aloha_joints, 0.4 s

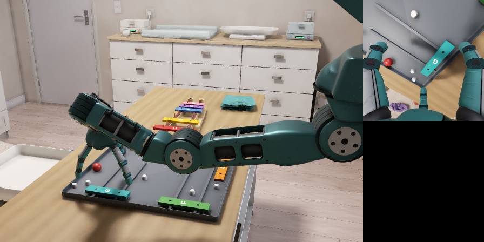R joints -18 71 46 -53 -107 -110, 668 76 858, 5 -16 -99, -29 94 -16, 148, tips 0 -88 150, 76 44 151, -76 44 151. Torso joints 435. Base. Camera 1 789 1366, 48 -80 -35, -86 -51 0
[-0.311, 1.233, 0.797, -0.918, -1.869, -1.925, 1.00, 0.000, -0.088, 0.150, 0.076, 0.044, 0.151, -0.076, 0.044, 0.151, 0.435, 0.000, 0.000, 0.000]

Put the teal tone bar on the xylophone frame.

[-0.299, 1.205, 0.807, -0.933, -1.871, -1.898, 1.00, 0.000, -0.088, 0.150, 0.076, 0.043, 0.151, -0.076, 0.043, 0.151, 0.435, 0.000, 0.000, 0.000]
